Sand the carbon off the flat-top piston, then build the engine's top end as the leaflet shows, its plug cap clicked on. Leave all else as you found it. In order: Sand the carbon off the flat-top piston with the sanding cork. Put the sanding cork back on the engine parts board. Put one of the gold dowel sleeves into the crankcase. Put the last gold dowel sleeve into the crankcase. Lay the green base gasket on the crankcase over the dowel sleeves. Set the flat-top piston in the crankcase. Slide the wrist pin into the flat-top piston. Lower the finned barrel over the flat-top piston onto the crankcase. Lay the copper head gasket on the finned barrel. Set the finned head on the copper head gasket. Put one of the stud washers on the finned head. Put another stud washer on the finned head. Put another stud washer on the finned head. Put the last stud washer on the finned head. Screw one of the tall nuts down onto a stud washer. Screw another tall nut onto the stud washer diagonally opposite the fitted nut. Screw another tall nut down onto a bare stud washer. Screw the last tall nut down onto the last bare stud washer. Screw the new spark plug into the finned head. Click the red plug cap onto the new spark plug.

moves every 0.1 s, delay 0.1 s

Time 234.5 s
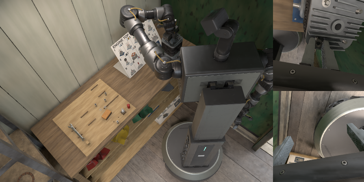C557 R663948450500600500475500403110e685820462 L540805545516597515570478567015e472721521

L500506500
hold
hold
hold
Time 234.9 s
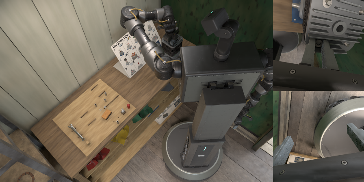C557 R663948450500600500475500403110e685820462 L541807545516597515570478567015e473722521

L500500500500500500510
L500500500500500500508
hold
hold
